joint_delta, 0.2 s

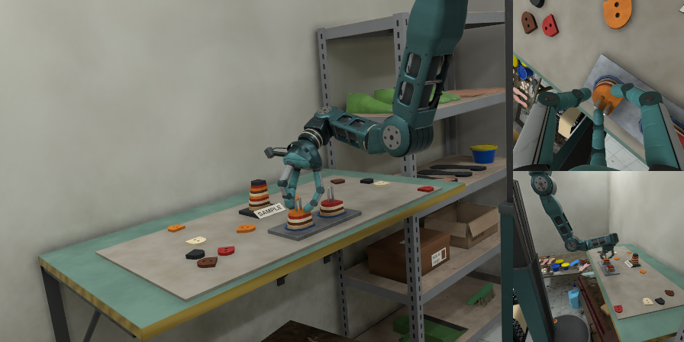R joints 9 13 89 65 -105 98, 444 97 79, -3 38 -92, 1 -92 -38, 38, tips 0 -22 150, 26 15 153, -26 15 153. Torso joints 832. Base. Camera -428 905 409, 77 -61 -20, -64 -76 -11

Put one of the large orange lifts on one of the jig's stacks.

R500501501501498503502t500490502i501501499m499500498 B500500500
